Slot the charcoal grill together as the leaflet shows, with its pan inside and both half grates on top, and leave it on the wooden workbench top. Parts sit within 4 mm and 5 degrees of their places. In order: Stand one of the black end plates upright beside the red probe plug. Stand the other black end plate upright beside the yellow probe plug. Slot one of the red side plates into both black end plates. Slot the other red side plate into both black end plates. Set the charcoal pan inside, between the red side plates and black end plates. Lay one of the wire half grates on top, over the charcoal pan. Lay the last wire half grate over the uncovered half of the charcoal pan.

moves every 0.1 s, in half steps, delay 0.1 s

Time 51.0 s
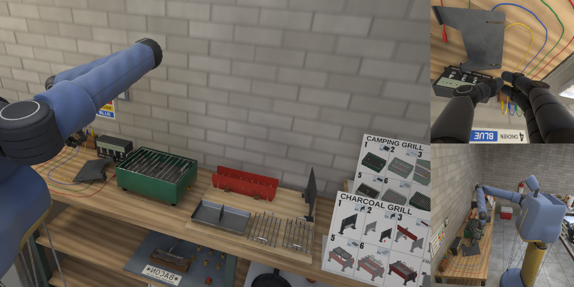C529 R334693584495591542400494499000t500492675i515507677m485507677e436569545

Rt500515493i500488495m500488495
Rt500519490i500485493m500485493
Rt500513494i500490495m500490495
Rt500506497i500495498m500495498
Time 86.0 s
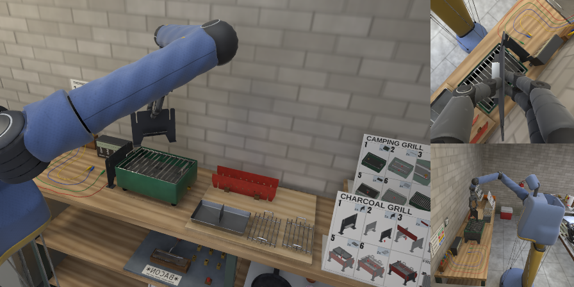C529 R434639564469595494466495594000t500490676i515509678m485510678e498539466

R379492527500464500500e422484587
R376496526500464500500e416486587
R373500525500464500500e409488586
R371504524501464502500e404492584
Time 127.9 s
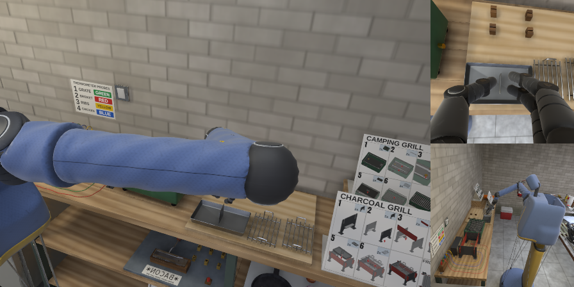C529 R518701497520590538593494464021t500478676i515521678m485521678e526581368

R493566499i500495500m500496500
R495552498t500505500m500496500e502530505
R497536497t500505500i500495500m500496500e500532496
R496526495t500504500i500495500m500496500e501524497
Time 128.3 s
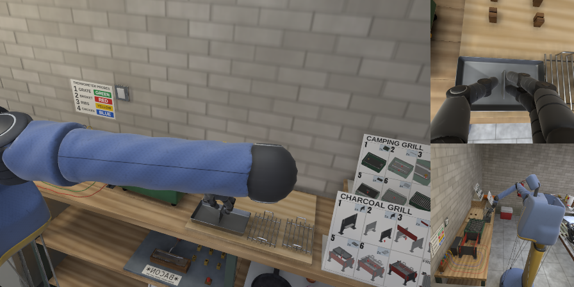C529 R517715497520591537593494464013t500481676i515517678m485518678e527585373

R497512499t500504500i500495500m500496500
Rt500504500i500500499m500496500
Rt500504500i500501499m500501500
Rt500504500i500501500
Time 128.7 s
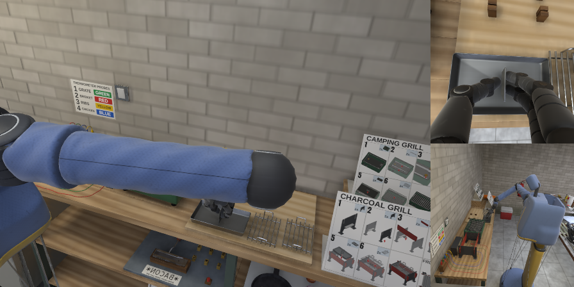C529 R517719497520590538593494464005t500487676i515514678m485514678e527588373

Rt500500499m500499500
Rt500504498i500495499m500494499
Rt500512494i500488496m500487496
Rt500519491i500483493m500482493
Rt500519490i500484493m500483492
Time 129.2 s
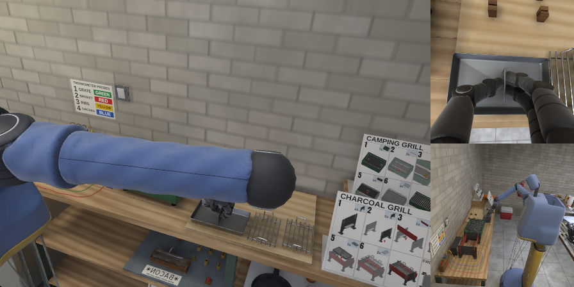C529 R517719497520590538593494464000t500491675i515513678m485512678e527588373

Rt500519490i500484493m500483492
Re501512493
hold
hold
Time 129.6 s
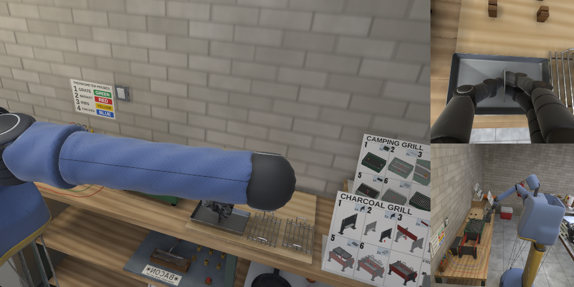C529 R517719497520590537593494464000t500492675i515512677m485512678e527589373

hold
R496478502e499508487
R496458502e497510477
R495430504e497496479
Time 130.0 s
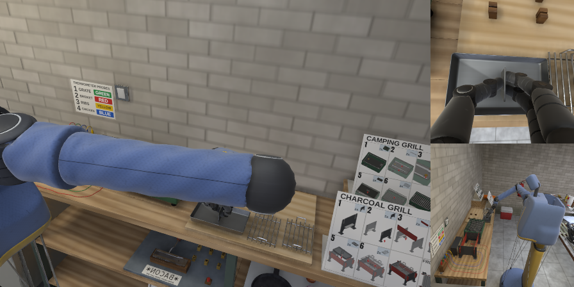C529 R517717497520590538593494464000t500492675i515512677m485512678e527589372

R491406510
R485394515
R477392521
R466394528
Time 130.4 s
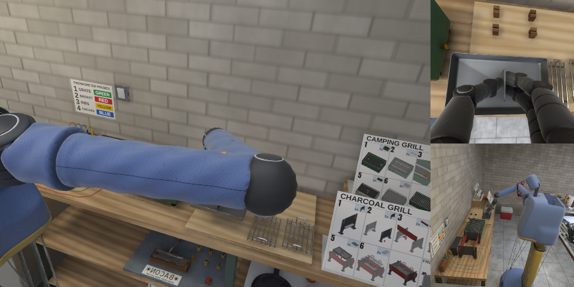C529 R515698500520590538593494464000t500492675i515512677m485512678e526587368

R455398533e504460540
R444408538
R434416543
R422430546
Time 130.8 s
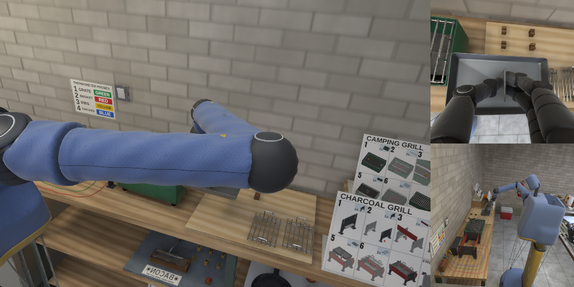C529 R505678507520590538593494464000t500492675i515512677m485512678e527579375

R414440549
R408448549e495446598
R405452548e489432599
R405454548e484438601
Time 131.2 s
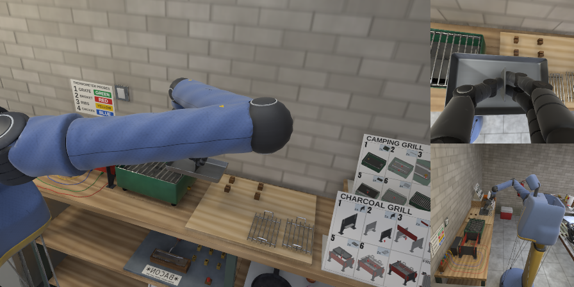C529 R487667518520590538593494464000t500492675i515512677m485512678e527569395

R407458546e480450598
R407460546e474452599
R407460546e468454600
R405460547e463456599
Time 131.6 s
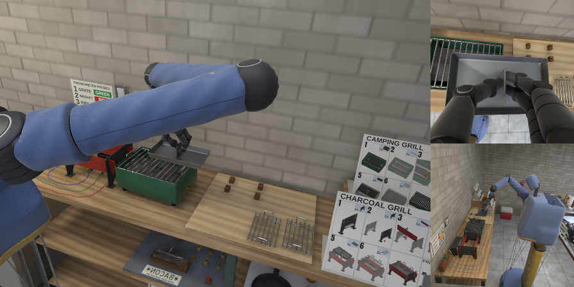C529 R467658529520590538593494464000t500492675i515512677m485512678e522555420

R402464546e459460599
R402472546e454464599
R400478546e450468599
R400488546e445476599
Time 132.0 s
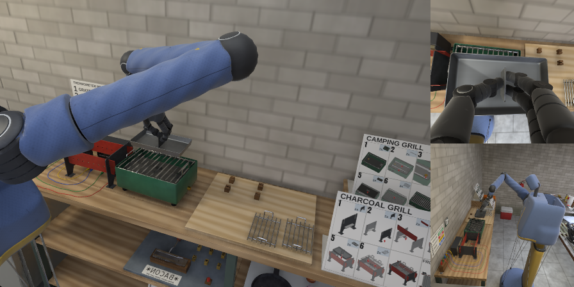C529 R446652539520590538593494464000t500492675i515512677m485512678e512544444

R400496546e441484598
R400504546e438492597
R401512544e435498596
R403518543e433500591
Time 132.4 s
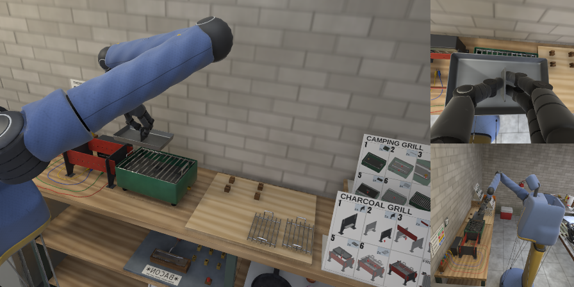C529 R425653550520591537593494464000t500492675i515512677m485512678e497539468

R405522542e426492585
R405528542e424502584
R405530542e415494579
R407532541e407484572
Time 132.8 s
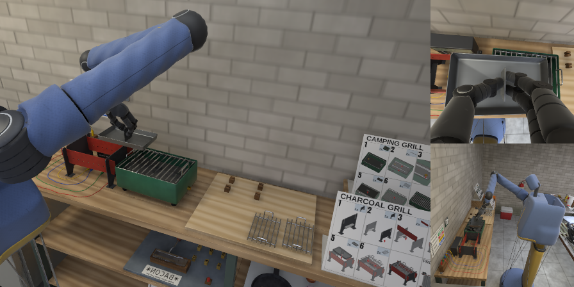C529 R405660560520591537593494464000t500492675i515512677m485512678e479537489

R409530542e412498567
R409534540e422522565
R409536540e424534564
R409534542e422536561
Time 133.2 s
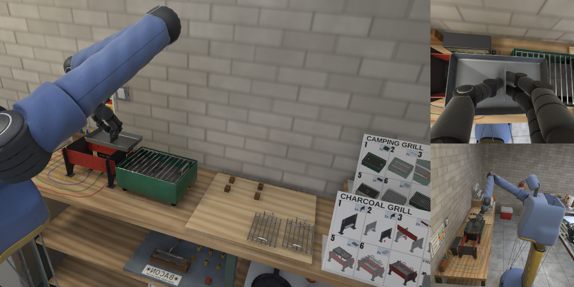C529 R385668570520591537593494464000t500492675i515512677m485512678e457537505

R408532543e420536557
R409524542e421530548
R417514539
R438506528
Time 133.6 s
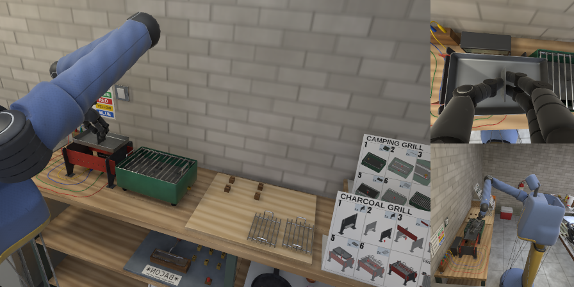C529 R366676580520591537593494464000t500492675i515512677m485512678e438544518

R463500516
R481496506
R492496501
hold
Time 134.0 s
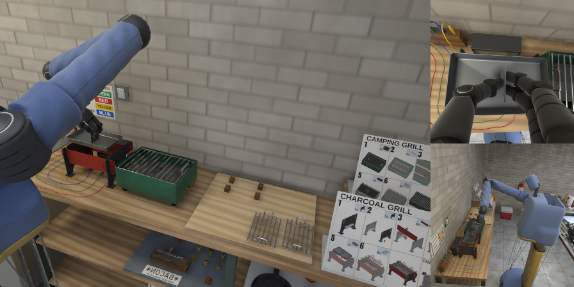C529 R358677584520590537593494464000t500492675i515512677m485512678e430546522

hold
R497494497
hold
R497496499
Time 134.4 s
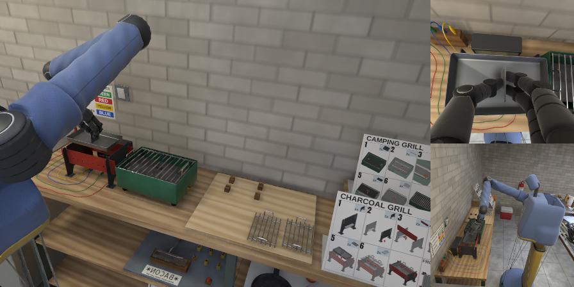C529 R358677584520590538593494464000t500492675i515512677m485512678e430546522

R496506502498500496500
R497518503497502493500
R495530504
R495540502
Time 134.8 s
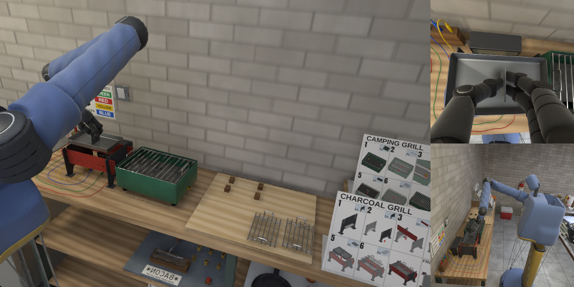C529 R358680585523590536593491464000t500492675i515512677m485512678e427548524

R497546499
R498544496
R498544496
R498544496
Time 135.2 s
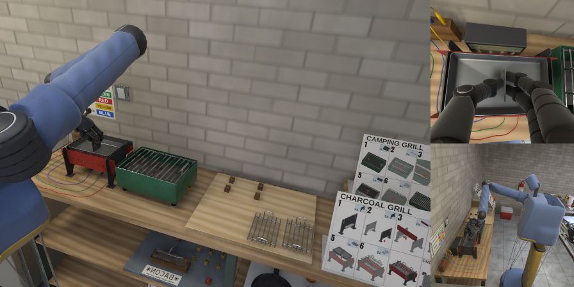C529 R358691585523590536593491464000t500492675i515512677m485512678e425555526

R497546497
R496544500e493534510
R497538499e491528509
R499530498
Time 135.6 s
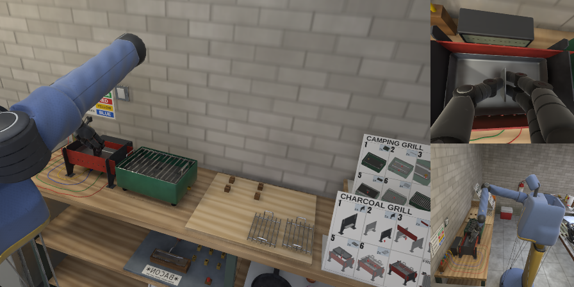C529 R358702585523590536593490464000t500492675i515512677m485512678e423563529

R498522496
R498514496
R497506497
R497502499
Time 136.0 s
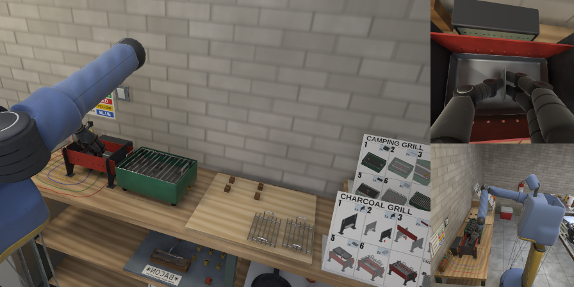C529 R358707585523590536593491464000t500492675i515512677m485512678e422567530

hold
hold
R497494499
R497490499
R499492498
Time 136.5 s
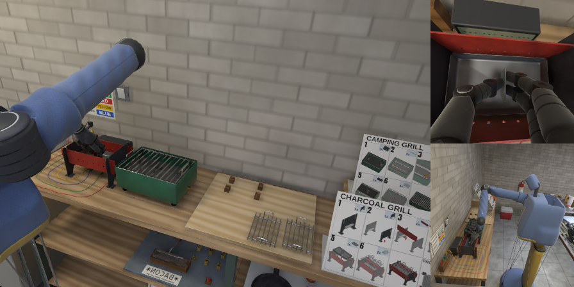C529 R358707585523590536593491464000t500492675i515512677m485512678e422567530

R500494496
R500498496
R499500498
hold
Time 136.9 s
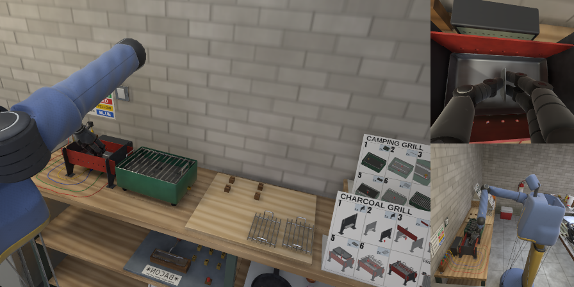C529 R359707585523590536593491464000t500492675i515512677m485512678e423567530

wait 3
R497498499t500514493i500488495m500487495
R496498502t500505498i500496499m500496499
Rt500499500i500501500m500501500
Rt500498500i500502500m500502500
R498496501t500497500i500503500m500503500
